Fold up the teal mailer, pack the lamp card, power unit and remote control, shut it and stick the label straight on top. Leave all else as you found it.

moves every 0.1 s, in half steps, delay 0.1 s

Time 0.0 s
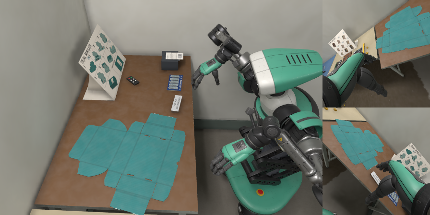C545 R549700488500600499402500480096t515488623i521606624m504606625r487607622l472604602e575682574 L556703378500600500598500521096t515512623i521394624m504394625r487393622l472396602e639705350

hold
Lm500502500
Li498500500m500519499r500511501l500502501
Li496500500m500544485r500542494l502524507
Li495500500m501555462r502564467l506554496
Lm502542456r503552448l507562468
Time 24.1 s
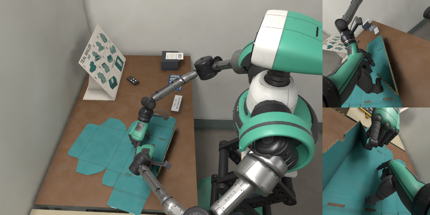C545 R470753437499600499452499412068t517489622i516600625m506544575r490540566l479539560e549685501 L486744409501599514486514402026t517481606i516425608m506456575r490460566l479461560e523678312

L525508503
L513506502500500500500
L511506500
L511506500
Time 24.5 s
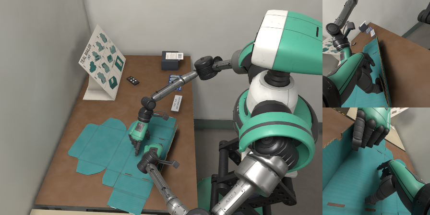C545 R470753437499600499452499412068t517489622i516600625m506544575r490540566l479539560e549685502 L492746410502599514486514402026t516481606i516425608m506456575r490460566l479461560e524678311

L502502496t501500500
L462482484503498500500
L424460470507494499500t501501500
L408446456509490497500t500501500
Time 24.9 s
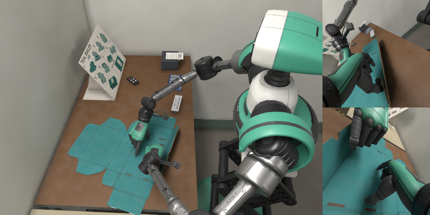C545 R470753437499600499452499412068t517489622i515600625m506544575r490540566l479539560e549685501 L488744408501599515487515402025t517481606i516425608m506456575r490460566l479461560e524677310

L408446447507488499500
L406456446506486500500e493480496
L403472448503484500500e487488507
L398492448500482500500e481494518
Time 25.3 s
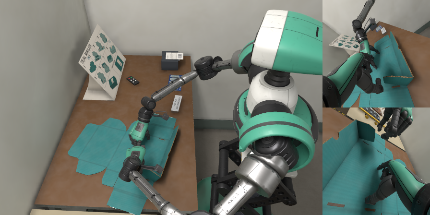C545 R470753437499600499452499412068t517489622i515600625m506544575r490540566l479539560e549685501 L469734397501598520496520402026t517482606i516425608m506456575r490460566l479461560e522674309

Ri500492502 L396508450497480500500
L400524457494480500500
L407540473492484500500
L414564491489486500500
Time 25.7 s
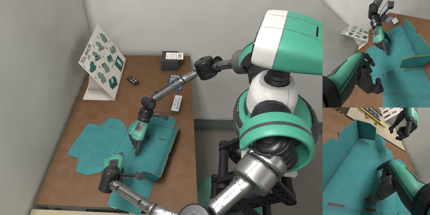C545 R470753437499600499453499412068t517489622i515599626m506544575r490540566l479539560e549685502 L449736388499598518509518402026t517482606i516425608m506456575r490460566l479461560e517675318

L424580504489488500500
L443578510492490500500
Ri501493501 L462566509493494501500
L480550505
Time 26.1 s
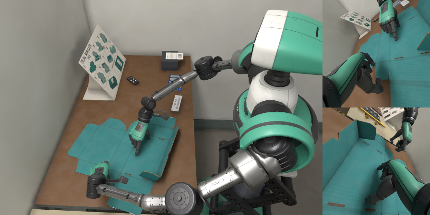C545 R470753437499600499453499412068t517489622i515599626m506544575r490540566l479539560e549685502 L435751388499599512517512402026t516482606i516425608m506456575r490460566l479461560e510679339

Ri501494501 L494538503
L499522501
Ri500493502
Ri500492502
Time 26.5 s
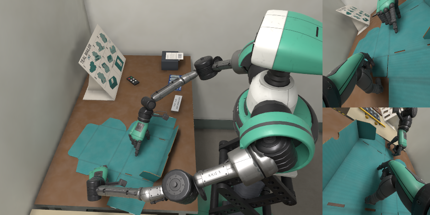C545 R470753437499600499453499412068t517489622i515600625m506544575r490540566l479539560e549685502 L434757388498599510517511402026t516482606i516425608m506456575r490460566l479461560e510680344

Ri501492502
hold
hold
L497502500
hold
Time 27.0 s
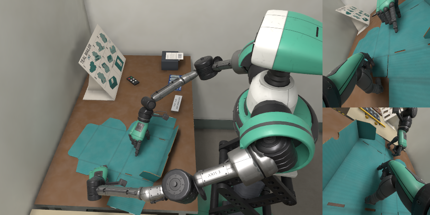C545 R470753437499600499452499412068t517489622i515599626m506544575r490540566l479539560e549685502 L433757388498599510517510402026t516482606i516425608m506456575r490460566l479461560e510680344

L496502501
L497502500
Ri500493501
hold
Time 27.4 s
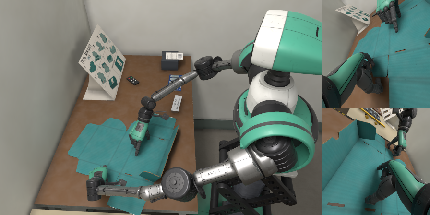C545 R470753437499600499452499412068t517489622i515599625m506544575r490540566l479539560e549685502 L433757388498599510517510402026t516482606i516425608m506456575r490460566l479461560e510680345

hold
hold
Ri501492502
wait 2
L501500510
L502500520
L504502524
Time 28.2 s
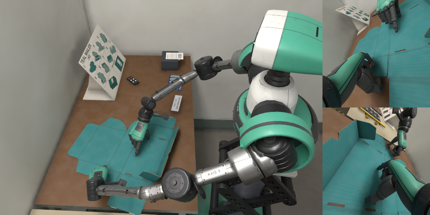C545 R470753437499600499453499412068t517489622i515599625m506544575r490540566l479539560e549685502 L434757389498599510517510402026t516482606i516425608m506456575r490460566l479461560e510680345

L502502523
L501502516
hold
hold
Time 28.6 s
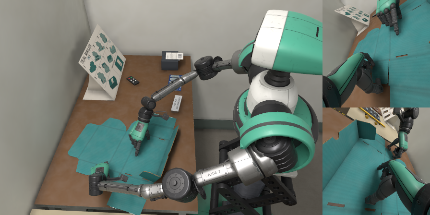C545 R470753437499600499452499412068t517489622i515600625m506544575r490540566l479539560e549685501 L434757393498599510517510402026t516482606i516425608m506456575r490460566l479461560e510681345

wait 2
L501504504
L501504507
L501504507
hold
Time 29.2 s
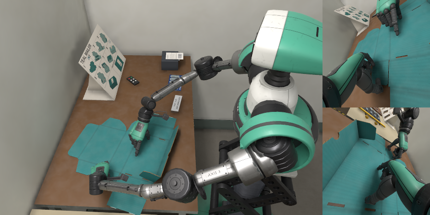C545 R470753437499600499452499412068t517489622i515599625m506544575r490540566l479539560e549685502 L434757394498599510517510402026t516482606i516425608m506456575r490460566l479461560e510681345

hold
Lt500499500
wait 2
L498504504
L501502507
L501502507t501500501
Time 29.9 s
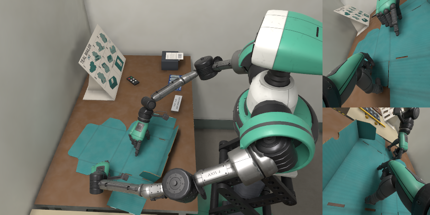C545 R470753437499600499452499412068t517489622i515599625m506544575r490540566l479539560e549685502 L435757395498599510517510402025t516481606i516425608m506456575r490460566l479461560e510681345

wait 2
Lt501501501
hold
L498504504501500499500
L501504510503500500500
